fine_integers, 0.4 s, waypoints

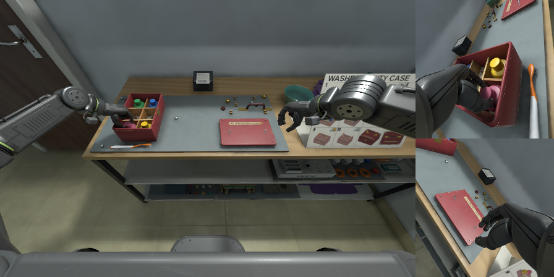R 468 -260 944, 0 0 -100, 94 34 0, 19, tips 12 24 105, 20 55 106, 6 55 106, -9 34 55, -18 33 50. L 568 344 846, 0 0 -100, -71 71 0, 12, tips 13 -23 104, 13 -57 105, 6 -38 52, -9 -35 47, -18 -35 43. Base. Head 0 52. Camera 128 0 1311, 61 0 -79, 0 -100 0
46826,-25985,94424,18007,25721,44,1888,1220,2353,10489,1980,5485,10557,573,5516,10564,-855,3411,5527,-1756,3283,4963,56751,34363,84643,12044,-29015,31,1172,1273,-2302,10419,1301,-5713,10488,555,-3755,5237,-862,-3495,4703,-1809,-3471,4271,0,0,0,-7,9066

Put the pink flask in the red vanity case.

46833,-25975,94418,18011,25728,36,1914,1213,2305,10488,2060,5450,10553,568,5579,10570,-865,3417,5444,-1726,3285,4976,56743,34359,84645,12047,-29015,24,965,1271,-2196,10423,1311,-5820,10491,553,-3757,5229,-861,-3408,4701,-1773,-3473,4261,8,7,0,-1,9066
